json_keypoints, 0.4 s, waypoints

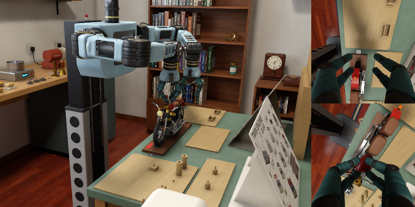R 328 -11 991, -4 5 -100, 86 51 -1, 9, tips 19 -14 130, 19 12 129, -19 15 130, -19 -15 130. L 359 226 966, 0 0 -100, 100 5 0, 47, tips 19 31 131, 19 -31 131, -19 -30 131, -19 31 131. Base. Camera 803 -1242 1370, -38 88 -29, 91 40 2
{"right": {"points": [333.6, -16.9, 1111.0, 316.0, -18.0, 991.4, 340.9, -3.4, 991.1], "thumb": [18.9, -13.5, 129.7], "index": [18.6, 11.5, 128.8], "middle": [-18.6, 14.5, 129.9], "ring": [-18.6, -14.6, 129.9]}, "left": {"points": [358.4, 226.1, 1085.8, 392.2, 227.3, 965.9, 325.6, 224.2, 965.6], "thumb": [18.7, 31.4, 131.1], "index": [18.6, -31.4, 131.1], "middle": [-18.6, -30.4, 130.7], "ring": [-18.6, 30.7, 130.7]}, "base": [0.0, 0.0, 0.000]}

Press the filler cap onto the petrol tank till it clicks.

{"right": {"points": [333.8, -16.9, 1111.1, 309.1, -22.2, 991.6, 348.2, 0.9, 991.1], "thumb": [18.9, -20.6, 130.6], "index": [18.6, 20.8, 130.8], "middle": [-18.6, 21.1, 130.9], "ring": [-18.6, -21.2, 130.9]}, "left": {"points": [358.4, 225.9, 1085.8, 392.0, 227.1, 965.9, 325.9, 224.0, 965.7], "thumb": [18.6, 31.9, 131.0], "index": [18.6, -31.9, 131.0], "middle": [-18.6, -29.8, 130.6], "ring": [-18.6, 31.0, 130.7]}, "base": [-0.2, 0.0, 0.000]}
